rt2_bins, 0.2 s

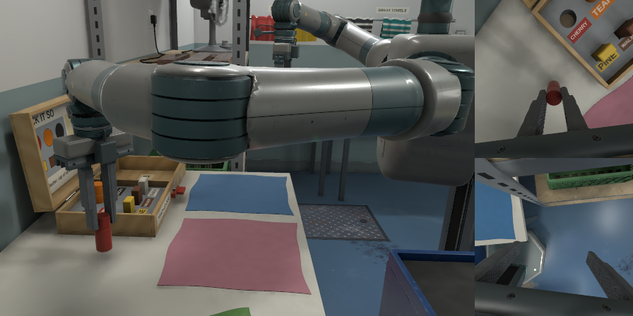R 418 -313 219, 0 0 -100, 0 -100 0, 128. L 631 371 80, 0 0 -100, -41 -91 0, 28. Base. Camera 201 959 426, 26 -92 -31, -96 -28 1

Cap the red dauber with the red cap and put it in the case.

0 128 128 128 128 128 128 0 129 127 148 128 128 152 214 128 128 128
